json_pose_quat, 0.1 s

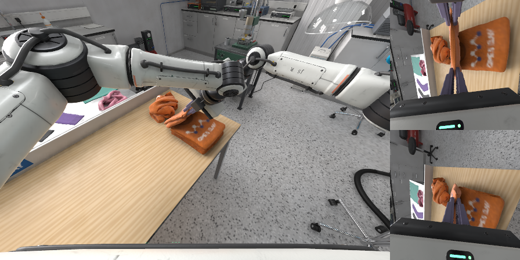R 668 -65 202, 41 49 -77, -49 -59 -64, 7. L 556 28 202, 49 41 -77, -43 -65 -62, 7. Base. Head 0 49. Camera 148 0 547, 66 0 -75, 0 -100 0
{"right": {"position": [0.668, -0.065, 0.202], "rotation": [0.319, -0.884, 0.321, -0.117], "gripper": 0.007}, "left": {"position": [0.556, 0.028, 0.202], "rotation": [0.291, -0.892, 0.297, -0.177], "gripper": 0.007}, "base": [0.000, 0.000, 0.000], "head": [-0.001, 0.851]}

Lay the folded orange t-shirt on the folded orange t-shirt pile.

{"right": {"position": [0.659, -0.077, 0.192], "rotation": [0.311, -0.887, 0.321, -0.114], "gripper": 0.006}, "left": {"position": [0.547, 0.016, 0.193], "rotation": [0.287, -0.893, 0.300, -0.174], "gripper": 0.005}, "head": [0.001, 0.851]}
